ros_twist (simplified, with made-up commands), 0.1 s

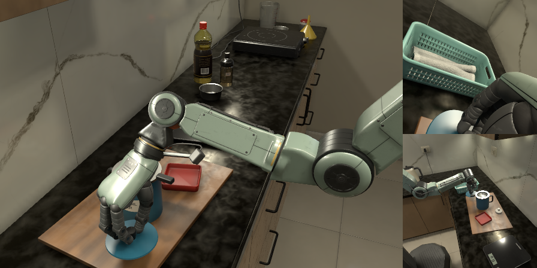R 679 -100 95, 2 3 -100, 74 67 3, 12, tips 20 38 148, 31 69 150, 7 69 149, -14 52 67. Camera 546 482 680, -2 -86 -52, -100 2 0

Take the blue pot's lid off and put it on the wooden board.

twist: {linear: {x: -0.004, y: -0.003, z: -0.123}, angular: {x: 0.00, y: 0.00, z: 0.00}}
gripper: {position: 0.000}
thumb: {thumb_x: 0.000, thumb_y: 0.000, thumb_z: 0.000}
index: {index_x: 0.000, index_y: 0.000, index_z: 0.000}
middle: {middle_x: 0.000, middle_y: 0.000, middle_z: 0.000}
ring: {ring_x: 0.000, ring_y: 0.000, ring_z: 0.000}
